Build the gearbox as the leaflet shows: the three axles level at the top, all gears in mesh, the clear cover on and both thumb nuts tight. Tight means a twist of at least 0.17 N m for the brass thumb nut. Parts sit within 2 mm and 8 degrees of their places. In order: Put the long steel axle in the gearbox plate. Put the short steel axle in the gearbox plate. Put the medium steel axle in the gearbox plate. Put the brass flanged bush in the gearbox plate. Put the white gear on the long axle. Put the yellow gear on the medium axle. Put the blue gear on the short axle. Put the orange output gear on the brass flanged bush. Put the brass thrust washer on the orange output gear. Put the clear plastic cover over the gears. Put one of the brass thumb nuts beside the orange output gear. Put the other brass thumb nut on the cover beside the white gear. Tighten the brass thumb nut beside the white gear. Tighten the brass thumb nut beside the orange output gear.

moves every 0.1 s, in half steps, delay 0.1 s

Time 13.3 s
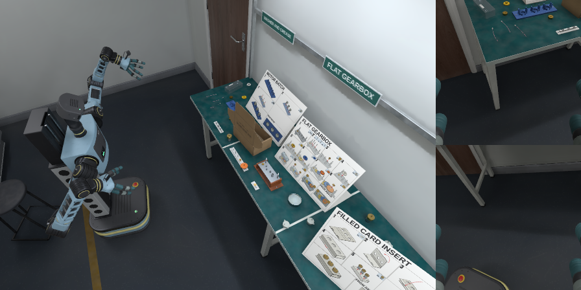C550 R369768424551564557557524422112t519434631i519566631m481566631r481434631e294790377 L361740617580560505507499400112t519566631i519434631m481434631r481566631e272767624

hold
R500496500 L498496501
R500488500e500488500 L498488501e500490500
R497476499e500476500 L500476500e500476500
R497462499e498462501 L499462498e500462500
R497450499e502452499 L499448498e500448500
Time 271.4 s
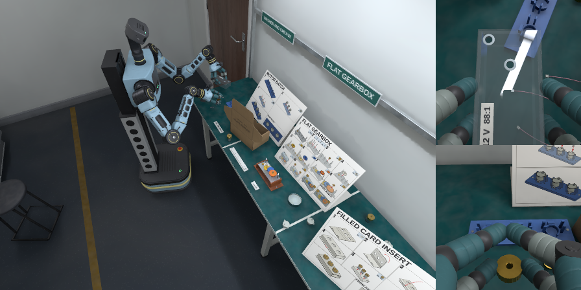C550 R487777587578553534540500408000t518492630i519505630m481518631r481483631e414782508 L489780638536586464428501431051t519534631i519467631m481467631r481534631e411783661

Ri500497498 L421480456499588503500e505466589
L419484454499584503500e505464582
Ri500497499 L422488459499572503500e503466570
L432492465499558503500e502472554
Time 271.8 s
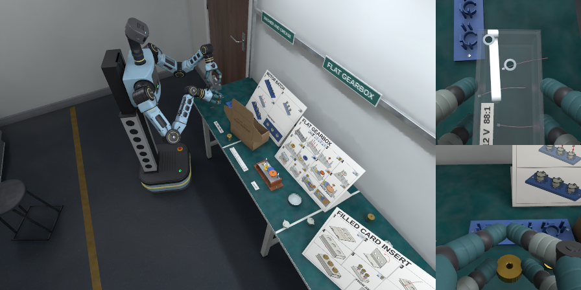C550 R487777587578553534540500408000t518492630i519505630m481518631r481483631e414782508 L477777631516587453405501469051t519534631i519467631m481467631r481534631e412778674

L453494477499538503500e502480533
hold
hold
hold
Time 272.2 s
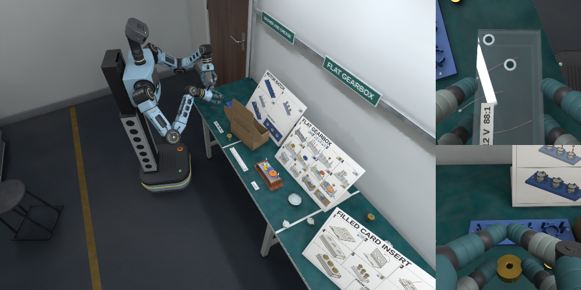C550 R487777587578553534540500408000t518492630i519505630m481518631r481483631e414782508 L470776627506587451401501489051t519534631i519467631m481467631r481534631e412775681

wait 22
Ri500496498
hold
hold
hold
Ri500496499
B499499500
B493492501
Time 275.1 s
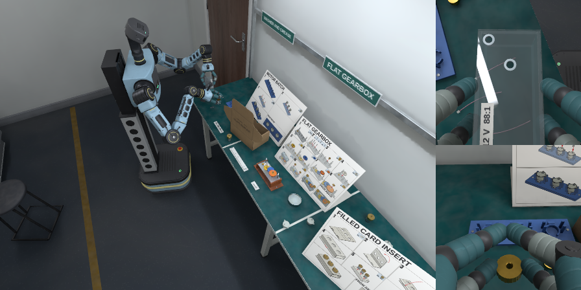C550 R487777587578553534540500408000t518492630i519505630m481518631r481483631e414782508 L469776627505587450401500490051t519534631i519467631m481467631r481534631e412775681

B483481504
B473470506
L490494488 B465463507
B461458507
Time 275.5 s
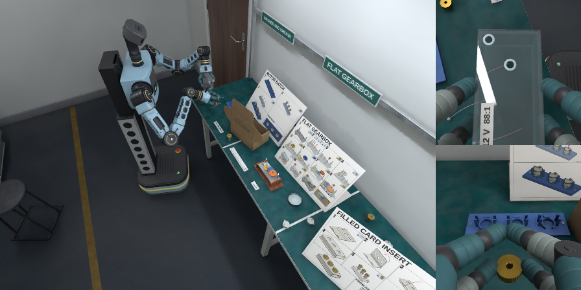C550 R482777582577553535541500409000t518492630i519505631m481518631r481483631e409782500 L464777621505586450401500489051t519534631i519467631m481467631r481534631e405775674

B461458508
B465462507
Ri500497498 B472469506
B481478504
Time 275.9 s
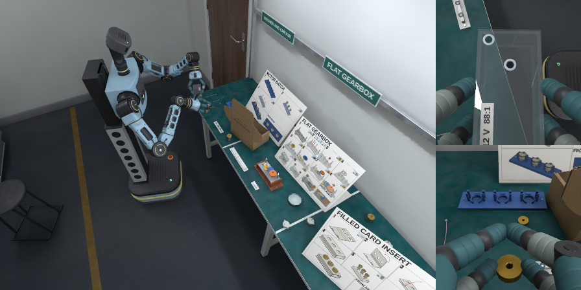C550 R466776563576553537543500410000t518492630i519505631m481518631r481483631e395782480 L447776602507587451401500487051t519534631i519467631m481467631r481534631e387775653

B491490502
B498495501
B503493502
B505487503
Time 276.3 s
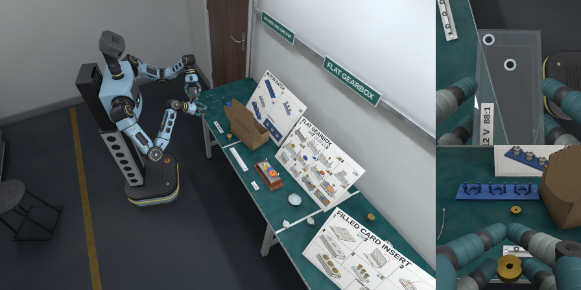C550 R463777559576553537544500410000t518492630i519505630m481518631r481483631e393782477 L444776598507587451401500486051t519534631i519467631m481467631r481534631e384775650

B506480505
B507473506
B509467508
B511463509
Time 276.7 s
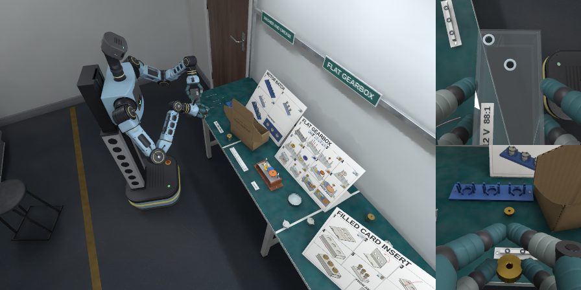C550 R466777554576553538545500411000t518492630i519505630m481518631r481483631e398782470 L447776592508587451401500485051t519534631i519467631m481467631r481534631e387775643

B513458510
B514452511
B515447513
B516444514
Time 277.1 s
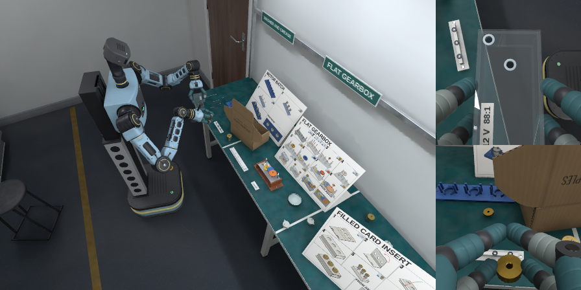C550 R476777539574553540548500412000t518492630i519505630m481518631r481483631e411782450 L455777577509587451402500481051t519534631i519467631m481467631r481534631e393775623

B518440514
B519437515
B520434516
B520432516
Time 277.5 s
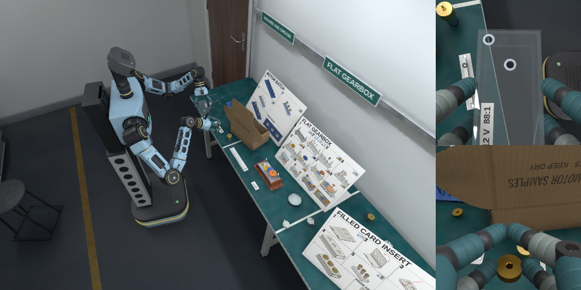C550 R486777523573553543551500414000t518492630i519505630m481518631r481483631e423782435 L463776560511587451403500478051t519534631i519467631m481467631r481534631e400775606

B521430516
B521428517
B522428517
B522428517
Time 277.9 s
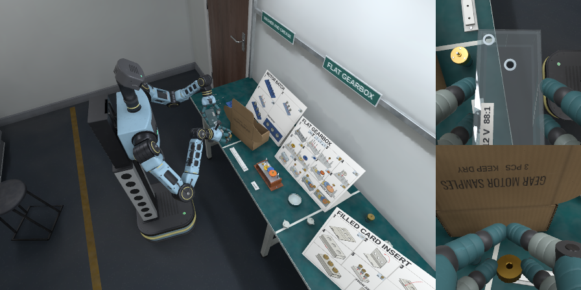C550 R502777500570553547556500417000t518492630i519505630m481518631r481483631e448782405 L478776535514587452404500472051t519534631i519467631m481467631r481534631e413775575

B522428517
B521429517
B521431517
B520433516
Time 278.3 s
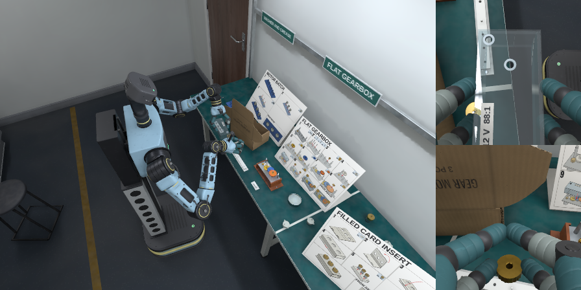C550 R517777482568553550560500420000t518492630i519505630m481518631r481483631e463782388 L491776516516587453405500468051t519534631i519467631m481467631r481534631e423775556

B519435516
B518438515
B518441514
B516445513
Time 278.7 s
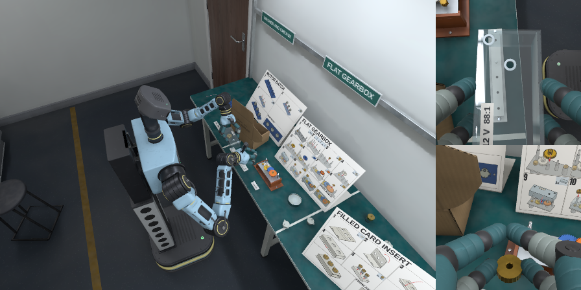C550 R532777464566553554563500423000t518492630i519505630m481518631r481483631e483782368 L505776497518587454407500464051t519534631i519467631m481467631r481534631e435775534

B515450512
B513455511
B512459510
B510464508
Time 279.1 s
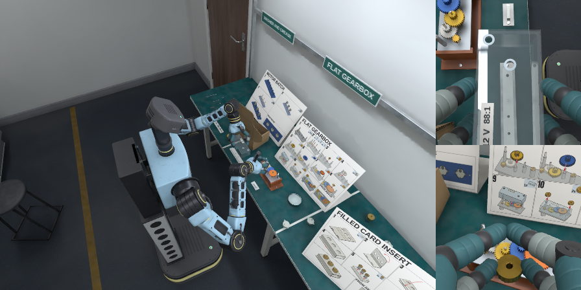C550 R545777450564553556566500425000t518492630i519505630m481518631r481483631e500782353 L517776483520587454408500460051t519534631i519467631m481467631r481534631e445775517

B509470507
B507477506
B505483504
B503489502
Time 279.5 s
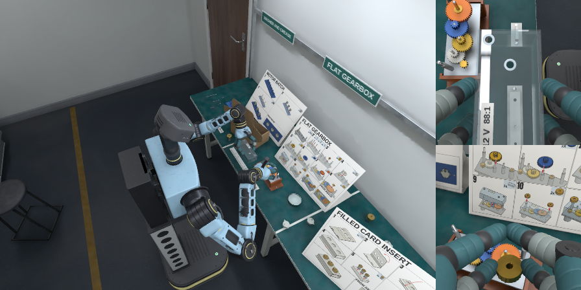C550 R553777442562553557568500426000t518492630i519505630m481518631r481483631e510782344 L524776474521587455409500458051t519534631i519467631m481467631r481534631e452775507

B501494501
hold
hold
hold
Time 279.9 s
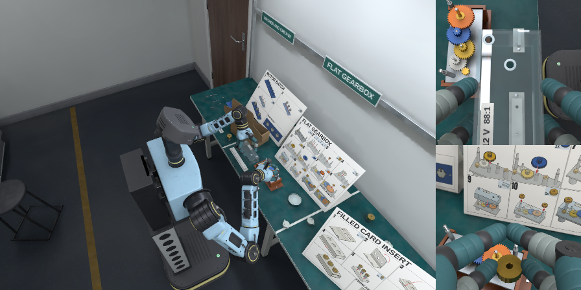C550 R555777440562553558568500427000t518492630i519505630m481518631r481483631e512782342 L525776472521587455409500458051t519534631i519467631m481467631r481534631e453775504

hold
hold
hold
hold
